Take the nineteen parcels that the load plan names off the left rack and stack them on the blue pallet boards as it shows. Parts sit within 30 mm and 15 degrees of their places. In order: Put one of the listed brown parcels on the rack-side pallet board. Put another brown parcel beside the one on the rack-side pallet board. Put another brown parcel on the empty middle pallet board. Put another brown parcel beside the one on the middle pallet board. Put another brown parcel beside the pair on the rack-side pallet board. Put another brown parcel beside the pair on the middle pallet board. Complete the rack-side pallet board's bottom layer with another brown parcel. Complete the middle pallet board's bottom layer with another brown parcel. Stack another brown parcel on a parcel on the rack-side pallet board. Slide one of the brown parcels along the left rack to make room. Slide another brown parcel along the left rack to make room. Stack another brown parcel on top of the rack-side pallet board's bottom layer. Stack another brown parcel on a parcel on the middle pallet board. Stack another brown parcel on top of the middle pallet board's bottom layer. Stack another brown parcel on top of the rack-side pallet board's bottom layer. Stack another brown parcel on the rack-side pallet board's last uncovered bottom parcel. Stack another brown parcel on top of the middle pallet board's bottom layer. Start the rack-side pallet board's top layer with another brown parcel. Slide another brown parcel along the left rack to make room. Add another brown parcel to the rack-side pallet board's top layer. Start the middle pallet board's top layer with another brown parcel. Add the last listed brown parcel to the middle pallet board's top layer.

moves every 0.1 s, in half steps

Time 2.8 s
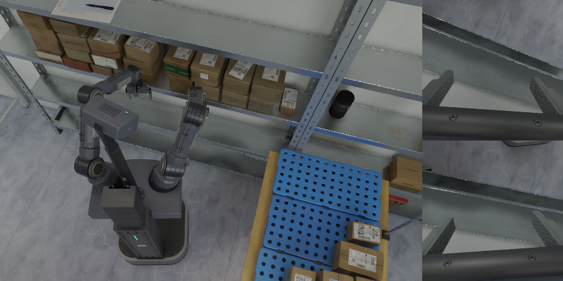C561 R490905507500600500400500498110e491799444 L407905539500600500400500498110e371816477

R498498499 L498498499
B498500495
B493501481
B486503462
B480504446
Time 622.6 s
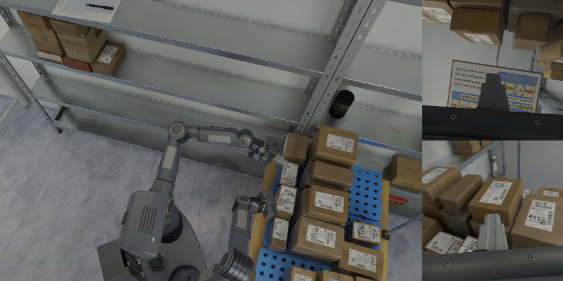C561 R593853369592533521520507402000e528792290 L595853413586533461539506592000e468842447

R434482537502484494500 L391504535499476502500
R432504539500480493500 L389532535501466503500
R430518542501476491500 L385550537501460503500
R428520541502474489500 L385554537501460503500
R428520541502472489500 L385556540498458503500
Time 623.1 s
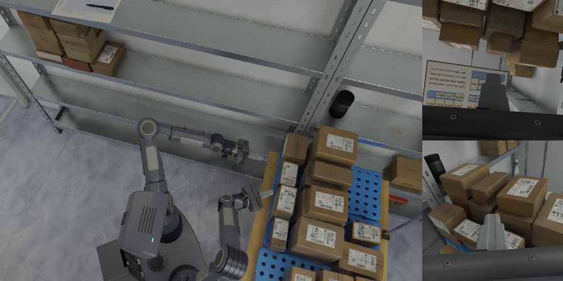C561 R576854380589526538538506408000e525792294 L567861423593535487511507599000e437821438

R427520542501472491500 L385556540498458503500
R438518537503476492500 L397548534499464502500
R452514528502482494500 L419538527501472503500
R469510517501488496500 L450524517502482501500
R487502505501494498500 L479508505500492500500
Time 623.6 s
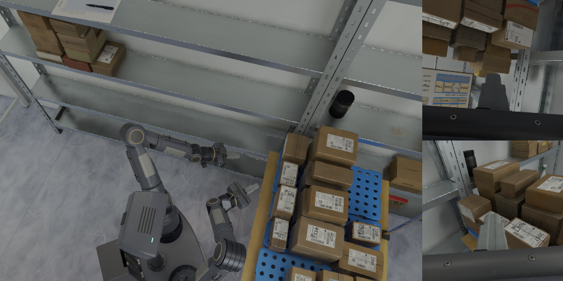C561 R561858389582520554555504416000e524793300 L544872432592536514482508598000e428803419

R496500499 L496500499500498500500
hold
R498498496
hold
hold
R498498496
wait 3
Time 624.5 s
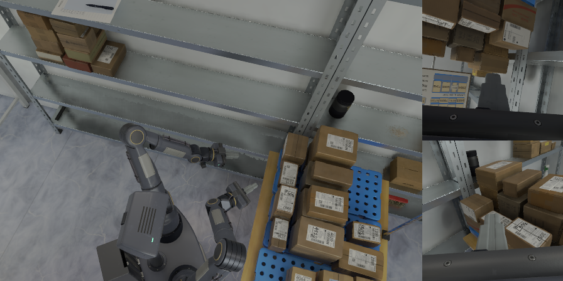C561 R561858389581520555555504417000e524793300 L543873432592537515481508598000e428802419

B500502502
B500507507
B500515515
B500524524
B499533533
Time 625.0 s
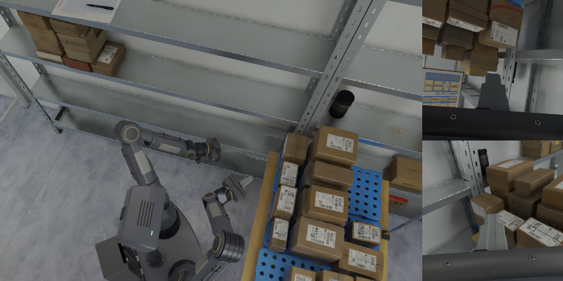C561 R554858400578520559560505420000e523793308 L535872443591537520476507597000e422802423

B498541540
B498547547
L497498498 B498554555
B497559560
B496565565
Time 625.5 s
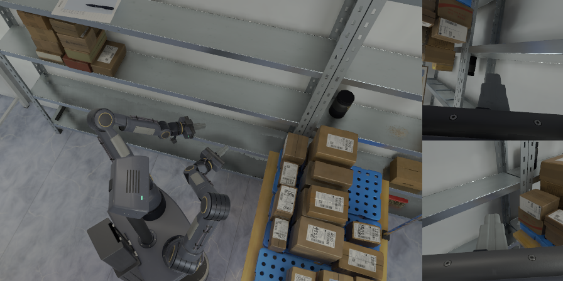C561 R529858436567520571572504431000e512793342 L502872475586537534461507592000e392802438

B496568568
B496570571
B495574575
B495576577
B495574574
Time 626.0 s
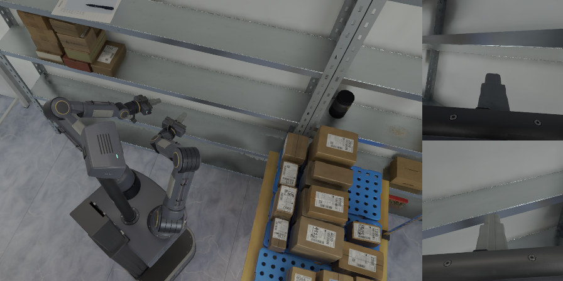C561 R471858488545520587589504454000e485793387 L434873517573537557436508577000e345803449

B495574574
B495571572
B496569570
B496566567
B497561561
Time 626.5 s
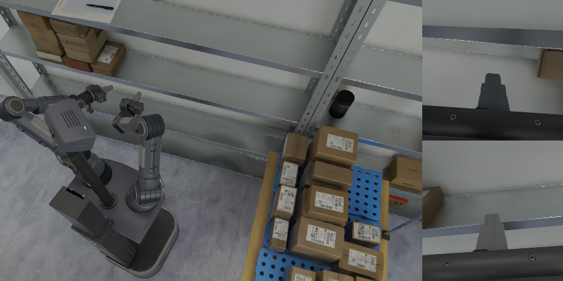C561 R410858517522520596597504477000e448793424 L368873537557537574419508559000e297802448

B497557557
B498548548
B499541541
B499533534
B499526527
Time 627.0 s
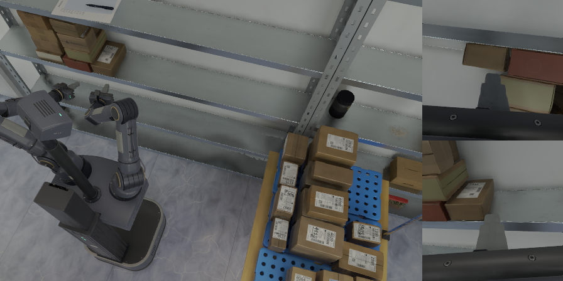C561 R370858527506520598600504493000e420793443 L325873540545537582411508545000e266802441

B499519519
B500510509
hold
hold
hold
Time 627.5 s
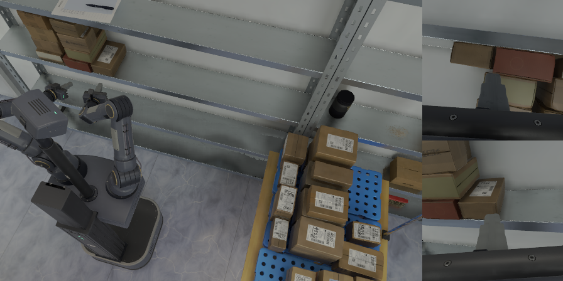C561 R363858528504520598600504495000e413793446 L318872540543537583410508543000e260802439

hold
R499498497 L501498498499500497500
R511498495 L511496505496494488500
R523498494500498500500 L524494514491488477500
R537500492500496500500 L541494525487480462500
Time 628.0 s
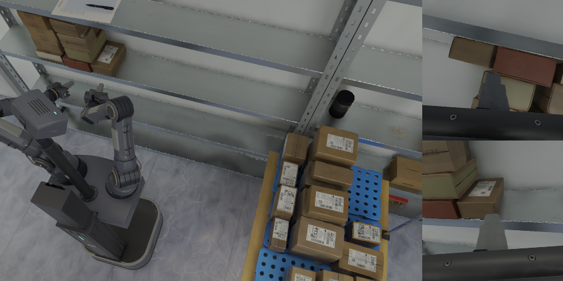C561 R365858528503520598600504496000e414793445 L319872541542536583409516539000e261802442

R546498490500494500500 L551492532483474450500
R547498488500494500500 L554492535481472443500
R548498487500494500500 L553492536479470442500
R548500487500496500500 L551494535479470442500
R550498488500496500500 L553492536479470442500
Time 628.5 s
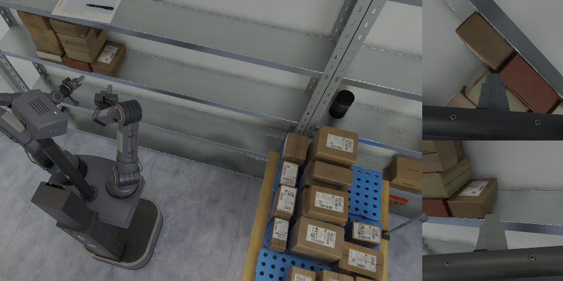C561 R377858525498520598600504501000e424790439 L334871552536530588426567508000e264805458

R548498490500494500500 L553492536481470443500
R548498490500494500500 L553494536481470443500e508542573
R548498487500494500500 L553494536480472440500
R545498487500494500500 L550494537482472442500
R544498489 L551494539481472446500
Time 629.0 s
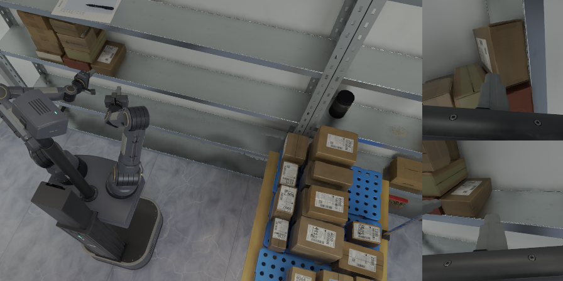C561 R389858523493521598600504506000e433789431 L347870562528530591470593479000e267815476

R541500489500496500500 L550494547482474452500
R529498493 L545496569489484466500
R515498496 L537500588496492485500e534548560
L528504597
L524504592500500500500
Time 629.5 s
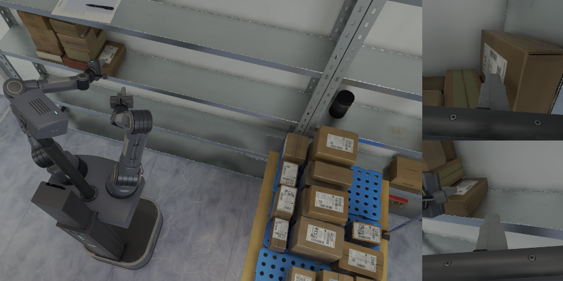C561 R394858522492521598600504507000e437789427 L357870583524531592492595470000e276826492

L517502570
L511500544
L504498519
hold
L498498499
hold
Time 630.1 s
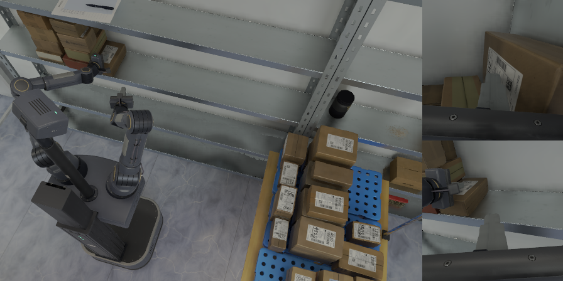C561 R394858522492521598600504507000e437789427 L359871591525531592492595470000e281830497

hold
hold
R499500497
hold
L499498497
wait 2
L499500497
L499504497
L499510497
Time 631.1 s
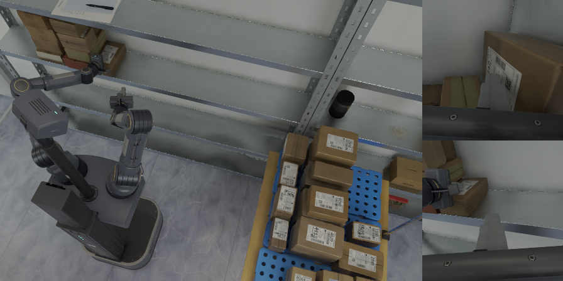C561 R394858522492521598600504507000e437789427 L359871591525531592492595470000e281830497

L501510498
L501510498
L499498497
hold
hold
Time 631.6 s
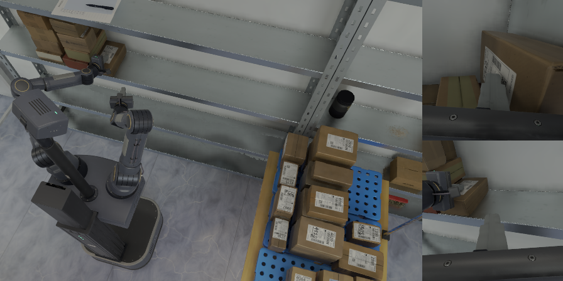C561 R394858522492521598600504507000e437789427 L359873591525531592492595470000e281831497

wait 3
L501504498
L505508496
L517510492
L532510488
L546510486
